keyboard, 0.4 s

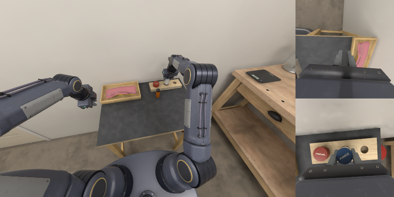R 164 536 662, -7 94 34, 98 0 19, 41. L -313 458 352, -6 94 34, -18 -34 92, 16. Base. Head -10 50. Camera 618, 0 77 64, 100 0 0

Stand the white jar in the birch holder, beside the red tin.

R> d1 f9 x9
